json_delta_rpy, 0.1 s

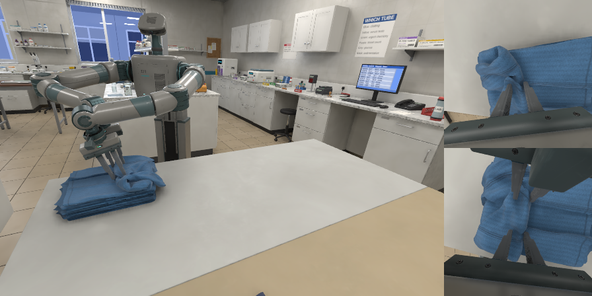R 588 28 108, -2 24 -97, 57 -80 -21, 32. L 676 89 107, -25 15 -95, 55 -79 -27, 32. Base. Camera 1359 625 555, -91 -15 -38, -18 98 4

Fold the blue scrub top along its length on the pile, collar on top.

{"right": {"position": {"x": 0.5, "y": 0.6, "z": 8.0}, "rotation": {"roll": -0.1, "pitch": -0.3, "yaw": 0.0}}, "left": {"position": {"x": 1.1, "y": 0.1, "z": 7.7}, "rotation": {"roll": -0.8, "pitch": 0.0, "yaw": 0.0}}}
